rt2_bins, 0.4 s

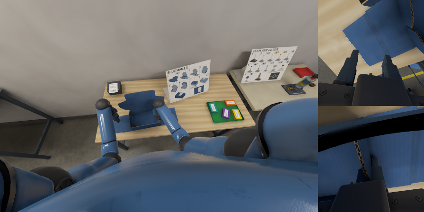R 460 -78 15, 0 0 -100, 0 -100 0, 6. L 464 261 103, 1 2 -100, -66 -75 -3, 48. Base. Head -10 60. Camera 93 -11 861, 49 -9 -87, -18 -98 0

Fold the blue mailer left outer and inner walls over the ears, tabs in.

0 128 128 128 128 128 128 255 129 136 127 128 128 144 125 128 128 128 128 128
